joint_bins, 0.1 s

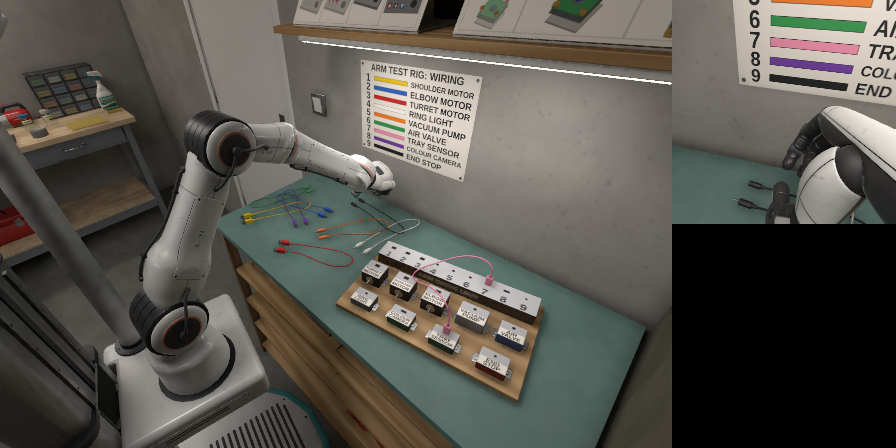R joints -13 29 98 78 23 -64, 746 300 102, 6 54 -84, 98 11 14, 8, tips 25 46 155, 25 88 157, 9 62 105, -14 57 94, -30 55 84. Torso joints 504. Base. Camera 156 -547 731, 38 70 -60, 85 -52 -7

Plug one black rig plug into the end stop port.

126 133 128 145 127 112 15 128 128 128 128 128 128 128 128 128 128 128 128 128 128 128 128 128 128 128
